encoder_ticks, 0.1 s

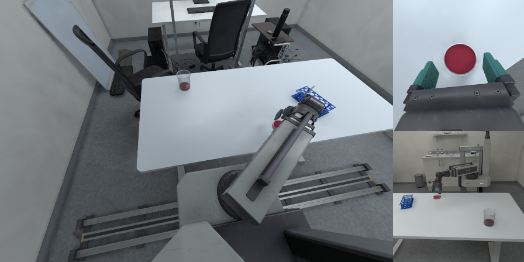R joints 54 12 12 7 -70 160, 354 -382 819, 29 -21 -93, -58 -82 1, 94. Torso joints 520. Base. Camera 22 159 1385, 51 -8 -85, -16 -99 0
2660,12,12,2124,1254,3872,94,520,0,0,2048

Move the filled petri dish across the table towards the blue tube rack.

2659,14,14,2120,1245,3874,94,548,0,0,2048
